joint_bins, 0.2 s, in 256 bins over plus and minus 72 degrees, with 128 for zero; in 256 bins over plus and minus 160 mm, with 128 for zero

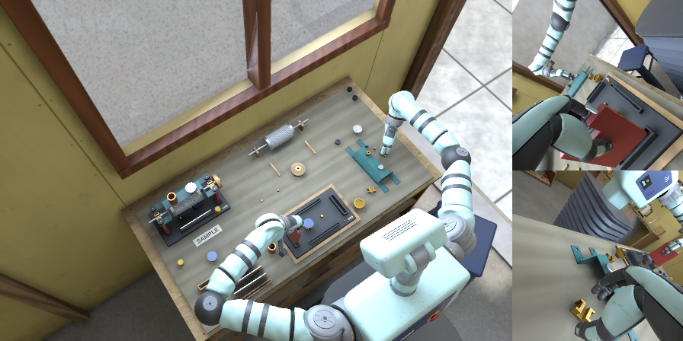R joints 57 64 -42 57 157 -132 -71, 491 -416 48, 0 0 -100, -53 85 0, 43, tips 13 12 105, 20 67 106, 5 67 105. L joints 81 69 -70 125 110 -55 -6, 409 90 127, 9 1 -100, -1 100 0, 6, tips 13 -29 104, 20 -47 105, 5 -47 105. Torso joints 207. Base. Camera 45 435 1609, 37 -22 -90, -55 -83 -3

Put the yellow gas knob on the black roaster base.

128 128 128 128 128 128 128 111 128 132 128 128 124 128 128 124 128 127 128 128 129 126 130 127 0 128 128 128 128 128 128 128 128 128 128 128 128 128
